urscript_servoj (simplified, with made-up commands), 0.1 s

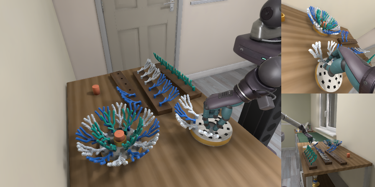R joints -89 72 -63 109 46 27 55, 471 208 75, 6 3 -100, 75 -66 3, 0, tips 17 37 124, 16 58 126, 7 45 63, -10 43 56, -22 42 51. Torso joints 729. Base. Camera 810 531 508, -25 -78 -57, -94 34 -6
servoj([-1.5475, 1.2487, -1.1056, 1.9044, 0.8082, 0.4740, 0.9547])
rq_move(255)
set_thumb([0.017, 0.037, 0.124])
set_index([0.016, 0.058, 0.126])
set_middle([0.007, 0.045, 0.063])
set_ring([-0.010, 0.043, 0.056])
set_little([-0.022, 0.042, 0.051])
set_torso([0.729])
set_base([0.000, 0.000, 0.0000])

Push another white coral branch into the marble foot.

servoj([-1.5545, 1.2554, -1.1039, 1.9007, 0.8163, 0.4761, 0.9573])
set_thumb([0.019, 0.051, 0.119])
set_index([0.019, 0.043, 0.120])
set_middle([0.007, 0.044, 0.064])
set_ring([-0.010, 0.044, 0.055])
set_little([-0.021, 0.041, 0.051])
